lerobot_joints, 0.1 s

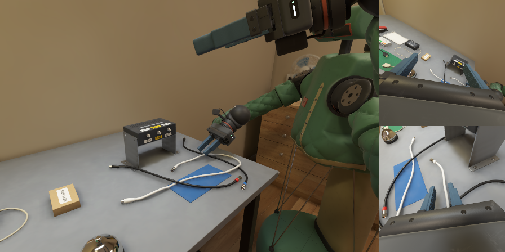R joints 56 12 -72 124 -162 85 55, 609 248 39, 65 50 -57, 61 -80 0, 30. L joints 20 59 41 118 -92 85 4, 578 633 405, 88 -37 -31, -35 -93 12, 110. Torso joints 503. Camera 581 975 383, 11 -94 -32, -99 -12 2
{"right_j1.pos": 56.3, "right_j2.pos": 11.7, "right_j3.pos": -72.2, "right_j4.pos": 123.6, "right_j5.pos": -162.5, "right_j6.pos": 84.7, "right_j7.pos": 54.9, "right_grip.pos": 28, "left_j1.pos": 20.1, "left_j2.pos": 58.7, "left_j3.pos": 41.0, "left_j4.pos": 117.8, "left_j5.pos": -92.1, "left_j6.pos": 85.4, "left_j7.pos": 3.6, "left_grip.pos": 100, "t1.pos": 502.8}

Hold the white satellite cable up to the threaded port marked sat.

{"right_j1.pos": 58.2, "right_j2.pos": 10.7, "right_j3.pos": -70.8, "right_j4.pos": 121.7, "right_j5.pos": -159.9, "right_j6.pos": 82.9, "right_j7.pos": 52.7, "right_grip.pos": 28, "left_j1.pos": 20.1, "left_j2.pos": 58.7, "left_j3.pos": 41.0, "left_j4.pos": 117.8, "left_j5.pos": -92.1, "left_j6.pos": 85.4, "left_j7.pos": 3.6, "left_grip.pos": 100, "t1.pos": 502.7}
